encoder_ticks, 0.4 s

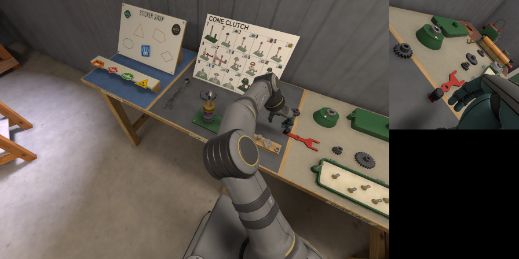R joints -72 58 -70 87 18 65 89, 516 113 903, 8 2 -100, 20 -98 0, 36, tips 13 15 104, 18 64 105, 4 64 105. Torso joints 500. Base. Camera 1 195 1459, 48 28 -83, 50 -87 0
1232,2707,1248,3033,2247,2789,3057,36,13,15,104,18,64,105,4,64,105,500,0,0,2048

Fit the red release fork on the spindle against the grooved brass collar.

1384,2757,1278,2919,2266,2893,3077,36,13,15,104,18,64,105,4,64,105,500,0,0,2048
